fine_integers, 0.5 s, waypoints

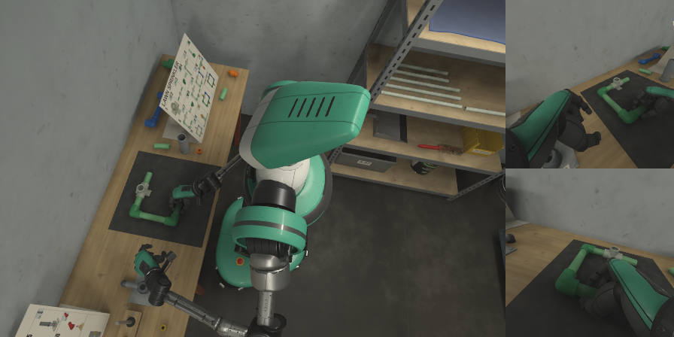R 385 57 23, 18 47 -86, 98 -6 17, 13, tips 16 26 125, 16 64 126, 7 44 66, -10 42 58, -22 41 53. L 385 255 150, -5 -50 -87, -97 24 -8, 23, tips 15 -20 124, 15 -74 125, 7 -43 74, -10 -40 66, -21 -39 59. Base. Camera 80 409 1305, 2 -43 -90, -98 -17 7
38472,5687,2287,-20294,-19881,-6975,1294,1552,2599,12459,1551,6394,12576,683,4393,6557,-966,4166,5817,-2173,4119,5274,38487,25481,14971,16557,-21759,5363,2349,1501,-1999,12441,1532,-7382,12540,669,-4314,7377,-1008,-4036,6586,-2133,-3859,5936,0,0,0

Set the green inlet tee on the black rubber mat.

38473,5687,2293,-20293,-19881,-6976,2040,1549,2207,12455,1554,7120,12565,683,4297,7063,-966,4166,6017,-2173,4119,5574,38485,25473,14974,16557,-21759,5363,2366,1511,-1980,12442,1534,-7388,12539,670,-4316,7388,-1010,-4037,6603,-2062,-3874,5893,0,12,0
